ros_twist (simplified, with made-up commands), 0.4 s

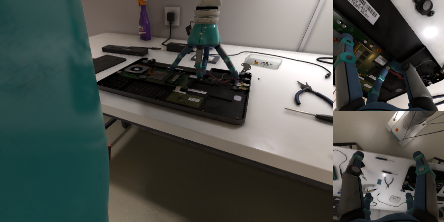R 418 22 316, 0 0 -100, 0 100 0, 126, tips 0 -73 123, 72 0 123, 0 72 123, -72 0 123. L 432 420 23, -4 -10 -99, 83 55 -9, 7, tips 0 10 123, 90 0 114, 0 -10 123, -90 0 114. Camera 122 76 211, 41 71 -57, 87 -50 0

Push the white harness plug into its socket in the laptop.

right_twist: {linear: {x: 0.000, y: 0.000, z: 0.000}, angular: {x: 0.00, y: 0.00, z: 0.00}}
right_gripper: {position: 0.126}
right_thumb: {thumb_x: 0.000, thumb_y: 0.000, thumb_z: 0.000}
right_index: {index_x: 0.000, index_y: 0.000, index_z: 0.000}
right_middle: {middle_x: 0.000, middle_y: 0.000, middle_z: 0.000}
right_ring: {ring_x: 0.000, ring_y: 0.000, ring_z: 0.000}
left_twist: {linear: {x: -0.003, y: 0.004, z: 0.000}, angular: {x: 0.17, y: 0.06, z: 0.01}}
left_gripper: {position: 0.000}
left_thumb: {thumb_x: 0.000, thumb_y: 0.000, thumb_z: 0.000}
left_index: {index_x: 0.003, index_y: 0.000, index_z: -0.002}
left_middle: {middle_x: 0.000, middle_y: 0.000, middle_z: 0.000}
left_ring: {ring_x: -0.001, ring_y: 0.000, ring_z: -0.003}
